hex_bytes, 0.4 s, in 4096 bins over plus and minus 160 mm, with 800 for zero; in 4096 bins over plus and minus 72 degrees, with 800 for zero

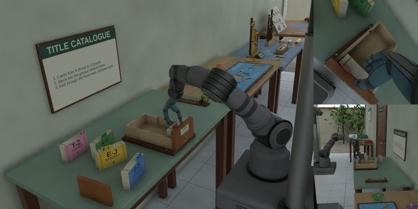R 38 570 1129, 34 91 -24, -75 42 52, 39, tips 13 14 105, 17 64 105, 3 65 106. Base. Camera 677, -3 39 92, 100 7 0

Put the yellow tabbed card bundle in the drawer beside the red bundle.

80178F6AA7238077FD858800800800800800800800800800800800800
